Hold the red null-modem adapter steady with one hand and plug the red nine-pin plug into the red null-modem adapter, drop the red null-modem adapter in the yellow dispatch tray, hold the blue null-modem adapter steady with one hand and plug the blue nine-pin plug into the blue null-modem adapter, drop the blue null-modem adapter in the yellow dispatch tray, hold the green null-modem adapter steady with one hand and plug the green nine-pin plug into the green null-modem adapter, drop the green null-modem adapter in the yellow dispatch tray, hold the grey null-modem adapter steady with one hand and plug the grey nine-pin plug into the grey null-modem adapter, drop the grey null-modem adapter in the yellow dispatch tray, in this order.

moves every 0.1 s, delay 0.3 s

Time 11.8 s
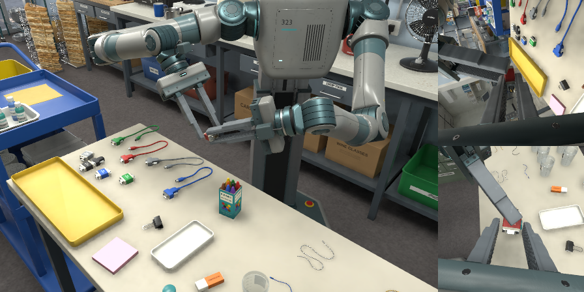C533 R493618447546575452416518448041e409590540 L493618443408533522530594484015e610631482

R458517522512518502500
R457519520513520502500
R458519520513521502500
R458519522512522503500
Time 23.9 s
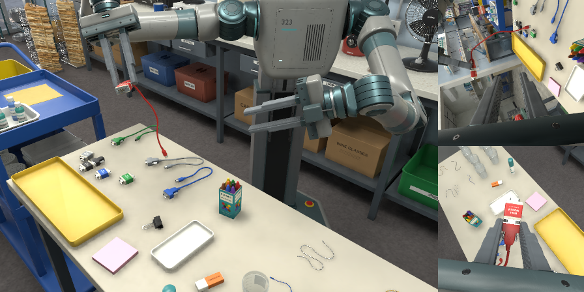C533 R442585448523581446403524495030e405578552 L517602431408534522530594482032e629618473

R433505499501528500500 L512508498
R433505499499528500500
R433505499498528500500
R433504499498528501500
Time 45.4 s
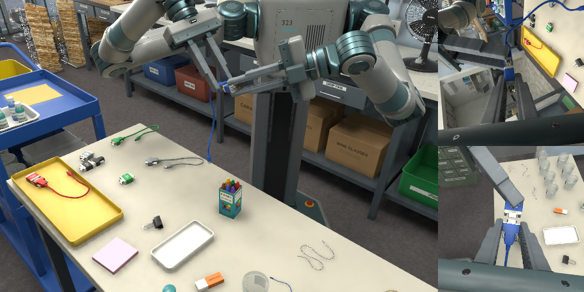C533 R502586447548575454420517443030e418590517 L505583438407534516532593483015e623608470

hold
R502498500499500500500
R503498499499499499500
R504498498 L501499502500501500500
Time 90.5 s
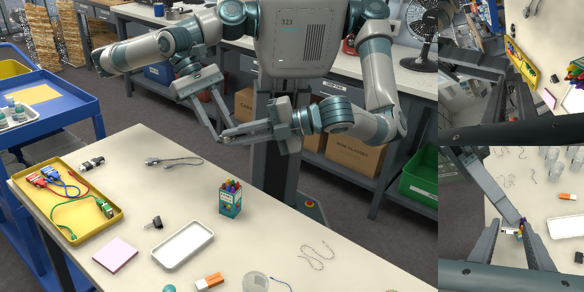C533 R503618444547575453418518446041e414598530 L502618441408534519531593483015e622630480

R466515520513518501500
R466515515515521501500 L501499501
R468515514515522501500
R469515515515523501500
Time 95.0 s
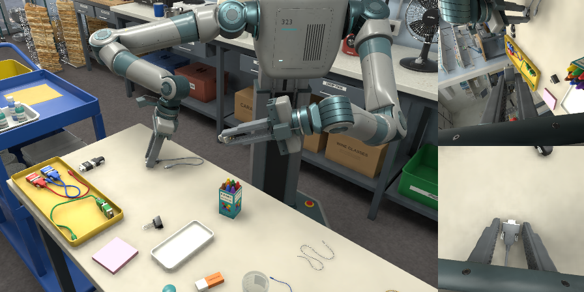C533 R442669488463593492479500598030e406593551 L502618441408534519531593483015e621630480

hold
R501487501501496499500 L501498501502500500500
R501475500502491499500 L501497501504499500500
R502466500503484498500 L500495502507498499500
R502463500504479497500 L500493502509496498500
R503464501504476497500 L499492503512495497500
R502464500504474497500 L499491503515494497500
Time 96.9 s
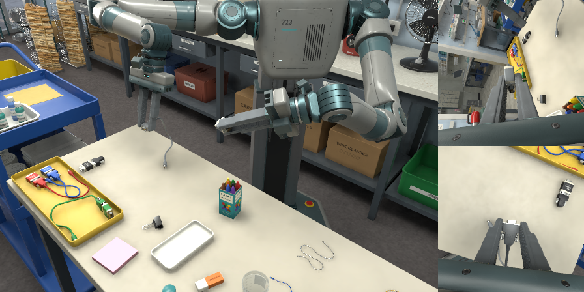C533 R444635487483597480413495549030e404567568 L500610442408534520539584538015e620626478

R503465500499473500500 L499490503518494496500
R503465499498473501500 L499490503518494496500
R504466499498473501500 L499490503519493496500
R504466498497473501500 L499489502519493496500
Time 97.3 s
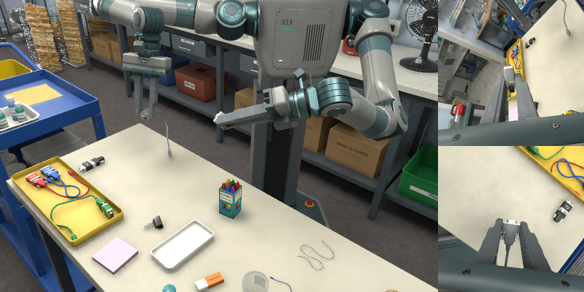C533 R444625487490597476402495522030e404561574 L500607442408534520539573556015e619624477

R506468497497473501500 L499489502519493496500
R506468495496473501500 L499489503518493496500
R507470494496473501500e499507496 L499490503518493496500
R508472492495473502500e498510494 L499490503518493496500
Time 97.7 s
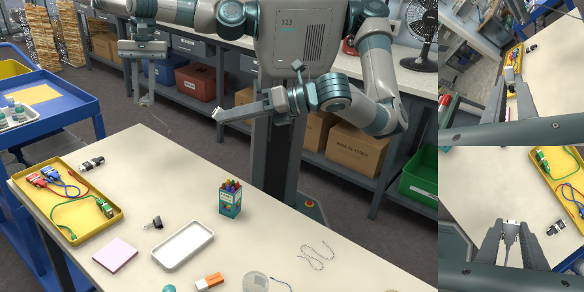C533 R445615486497596472400495493030e405559578 L499604443408535520538558572015e619622476

R509473490495473502500 L499489503519493496500
R511475489494473503500 L499489503519493496500
R511476487494474503500 L499489503519493496500
R513477486493474503500 L499489503518494496500e493495499
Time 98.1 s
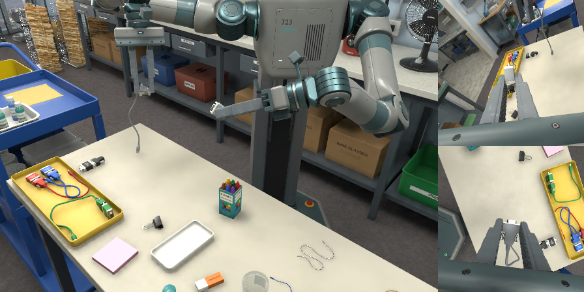C533 R447606484504595469406493466030e405559579 L498602443408535520534541585015e618620475

R513478484493474503500 L499489503518494496500
R514480483493474503500 L498490503518493496500
R515481481492474503500 L498490503519493496500
R516483479492474504500 L498490503519493496500
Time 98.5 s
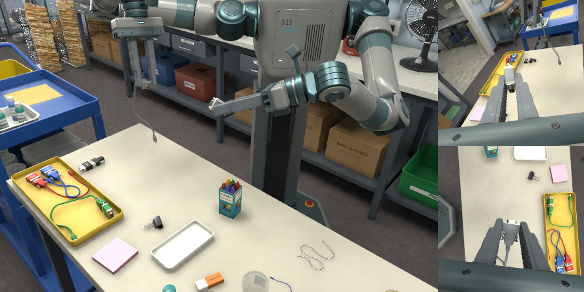C533 R450598480511593465420487441030e404563575 L498599444408535521529521593015e617619474

R518484478491474504500 L499489503518493496500
R519485477491475504500 L499489503518493496500
R520487475490475504500 L499489502518493496500
R520487474490475504500 L499489503519493496500
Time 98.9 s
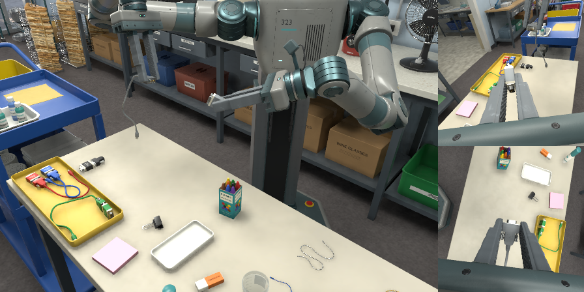C533 R454593474518591462439480423030e404568566 L497596444409534521523501597015e616617474

R520488473489475505500 L499489503519493496500
R520488473489475505500 L499490503519493496500
R521488473488476505500 L499490503518494496500
R521488473487476505500 L499489503518494496500
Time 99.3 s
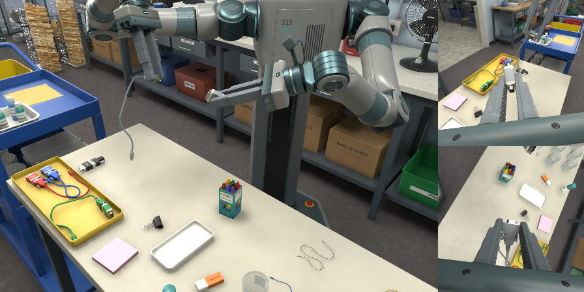C533 R459589466525588459463470412030e404575555 L496593445409534521515481597015e616615473

R521488473487477505500 L499489503518494496500
R521488473487477505500 L499489503518493495500
R521488473487477506500 L499490503519493495500
R521488473486477506500 L499490503519493495500
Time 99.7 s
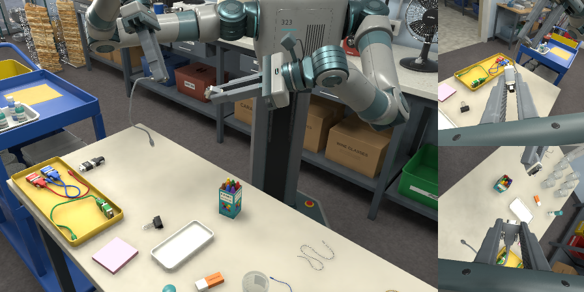C533 R465586458532584457488458410030e407581543 L495590445409534522508462592015e615613473

R521489473486477506500 L499489503519493496500
R520489474485478506500e512508473 L498489503518493496500
R521491478487481505500 L497490503516494496500
R521494483489485504500 L495491503515495496500
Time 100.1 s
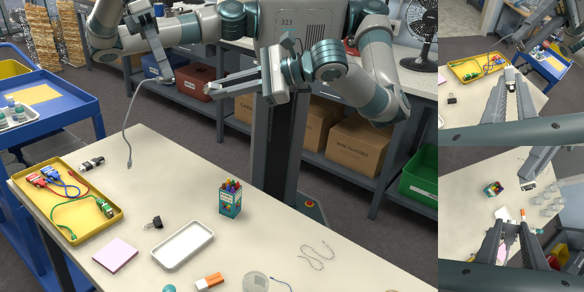C533 R471583449539580454513446417030e410585532 L495587446409535522499444583015e614610472

R522498491 L492493502511496497500
R521502497496495502500 L490495501e486496502
R516502501498498501500 L492497501503498500500e488497501
R510501502 Le492499501
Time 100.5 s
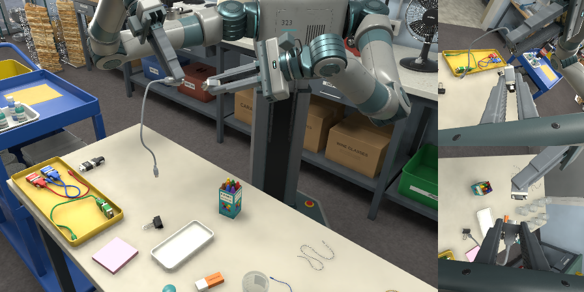C533 R477580442544576453533437430030e414587525 L494585446409535522491430571015e613608471

hold
hold
L501499501500500500500
hold
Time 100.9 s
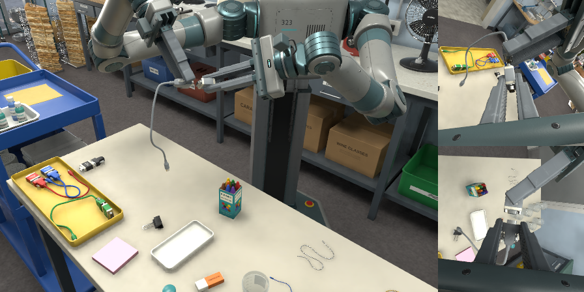C533 R482581440545575452537435433030e415588522 L491584446409534522488426566015e611607471

hold
hold
hold
hold
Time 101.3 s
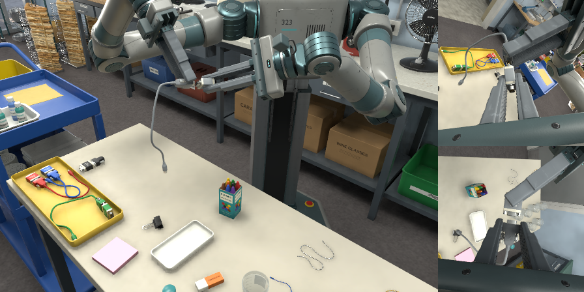C533 R482581440545575452537435433030e415588522 L491584446409534522488426566015e611607471

hold
hold
hold
R503500503500500501500
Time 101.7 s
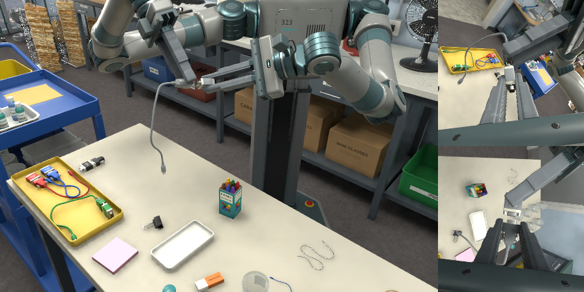C533 R482581441545575452537435433030e415588523 L490584446409534522488426566015e610607471

R505501504499500502500
R507501504
R507501504499499501500
R508500504500499500500 L500498501
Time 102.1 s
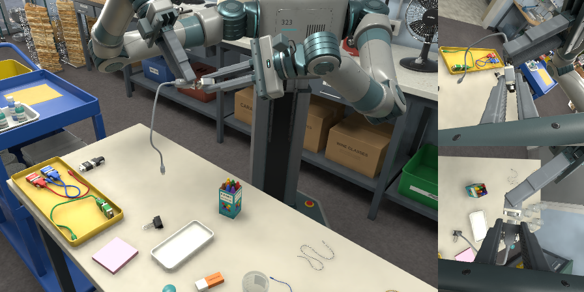C533 R482581441545575452537435433030e415588523 L490584446409534522488426566015e610607471

R509501504501498499500 L498498501500499501500
R512502505501497499500 L495497501
R515503506502496498500 L493497501
R515503506 L493496500499499502500
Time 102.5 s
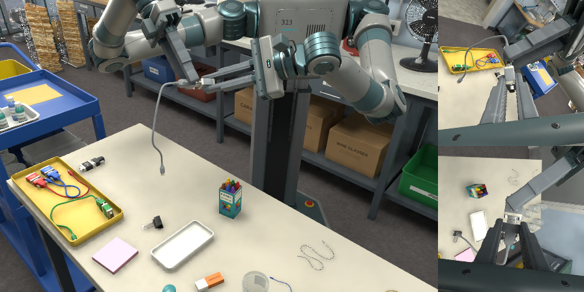C533 R484582441544575451538435434030e415589522 L491584446409535522488426566015e611607471

hold
R513502505
R512502505
R508501504501498499500 L495497501500499501500
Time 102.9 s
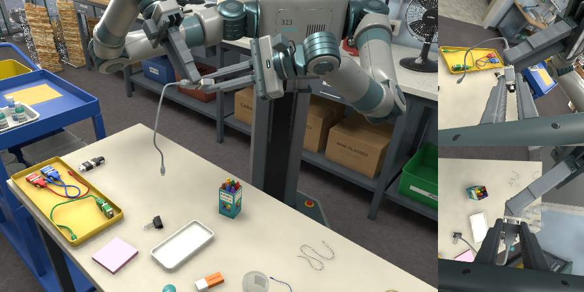C533 R485582442545575452538435434030e415589522 L490584446409535522488426566015e610607471

R504500503500499500500 L498498501500500500500
R501500502500500500500 L501499502
R499499501500500501500 L502499502
L503499502
hold
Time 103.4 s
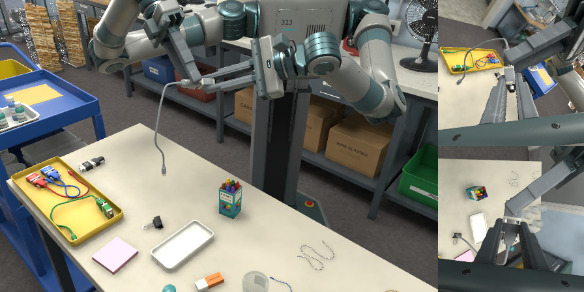C533 R485582442545575452538435434030e415589522 L491584446409534522488426566015e611607471

R499499500499501501500
hold
hold
R499498501
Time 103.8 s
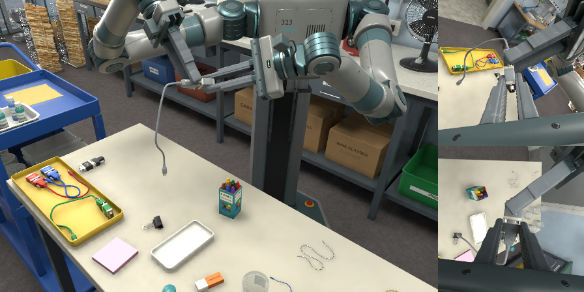C533 R485582442545575452538435434030e415589522 L491584446409534522488426566015e611607471

L503498502500501499517
R500498501 L502498502
R501499501500500500500 L503498501500500500500
L511495499
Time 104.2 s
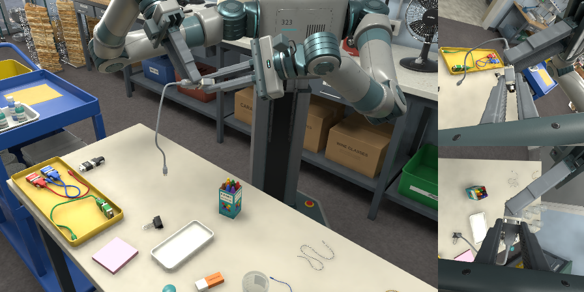C533 R485582442545575452538435434030e415589522 L490584446409534522488426566015e611607471

R500499501501500500500 L522491496
R486499499502504499500 L535487494
R470499497504509498500 L544486494
R450499494507515497500 L552486498e532503497
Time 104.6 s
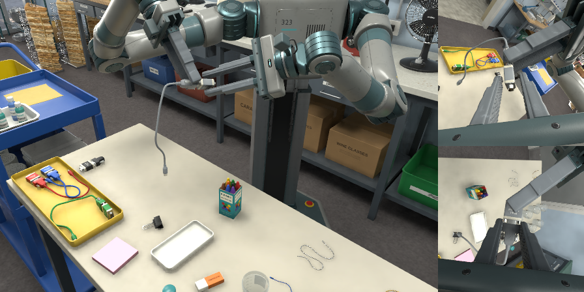C533 R485582442545575451538435434030e415589522 L492583446409535522488426566032e611607471

R437500492508519496500 L558486500500501500540
R428502491509522496500 L562487502500501500540
R425504490509523496500 L562487502500501500540
R425507490509524495500 L555489502500501500540
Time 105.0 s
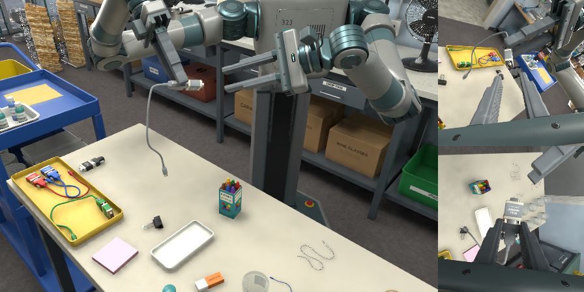C533 R475582440542577451530438428030e414588525 L505580444409534522488426566032e620607470

R424509491508524495500 L545491503500500500540
R425512491508524495500 L529494503500501500540
R424514491507524495500 L515497502500500500522
R425516490507524495500
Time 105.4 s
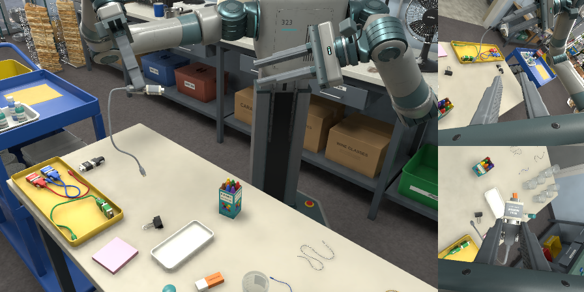C533 R453584437534579450508444417030e411585532 L523576444409534522488426566044e633608470

R427520490506524495500 L503499501
R435531490506524496500
R445543490506524496500
R462556490506521496500
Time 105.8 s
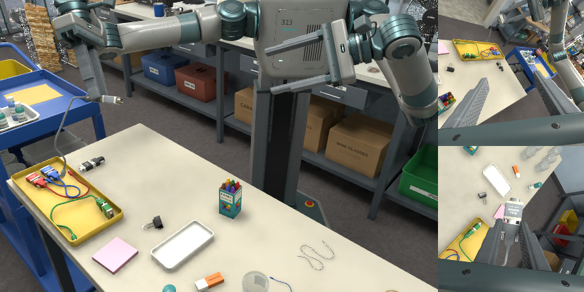C533 R429588434527582449484452414030e409584536 L527575444409534522488426566081e638608470

R477565490506518497500 L501499502
R489571490505516497500
R495573491505515497500
R498574491505514497500
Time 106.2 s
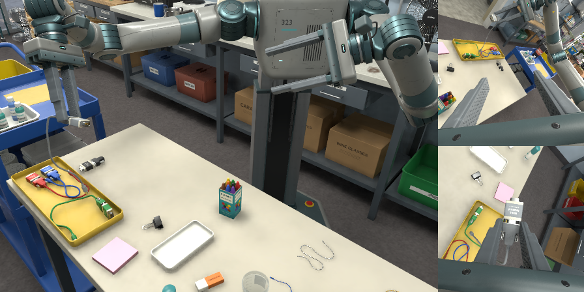C533 R413602430519584449461459418030e408585539 L528575444409534522488426566081e638608470

R500573492505513497500
R500574492504513497500
R500574492504513497500
R500573492504514497500
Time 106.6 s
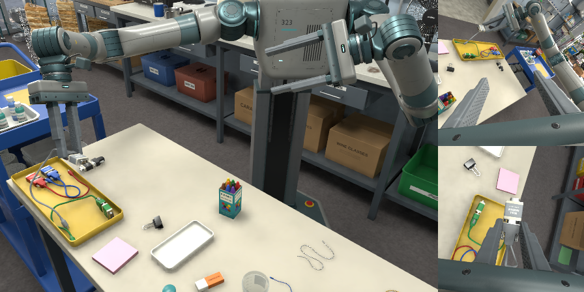C533 R411624427514586451447465423030e408589541 L528575444409534522488426566081e638608470

R500570493504513497500
R500558494503511498500
R500546496
R500534498501504500500
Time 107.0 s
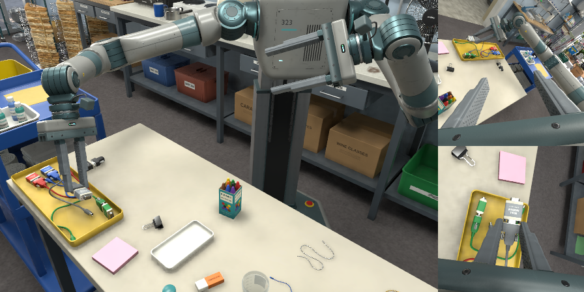C533 R410647424511588454436471429030e409596540 L528575444409534522488426566081e638608470

R501526500500502500500
R501517501
R501509502500500500514
R501503502500500500511
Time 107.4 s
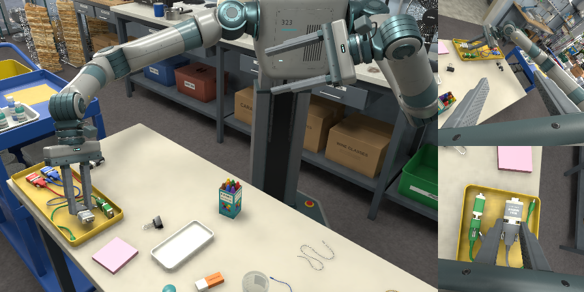C533 R410662422508589455430473434030e412603538 L528575444409534522488426566081e638608470

hold
hold
hold
hold
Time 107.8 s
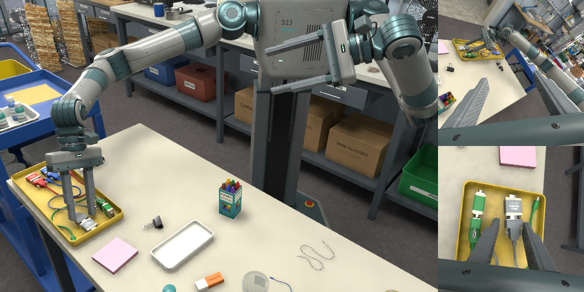C533 R410666422508589455430473434041e412604538 L528575444409534522488426566081e638608470

R501484504
R500468508
R500452513
R500444518
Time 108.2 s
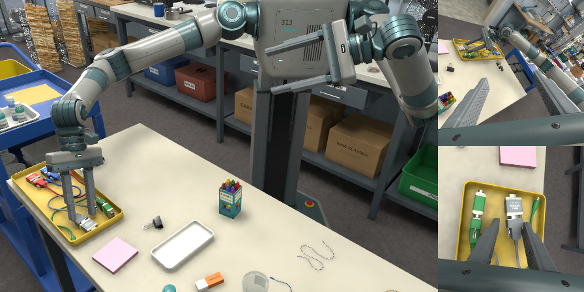C533 R410666422508589455430473434041e412604538 L528575444409534522488426566081e638609470

R504441527
R506440535
R510441544
R511443548500500500539
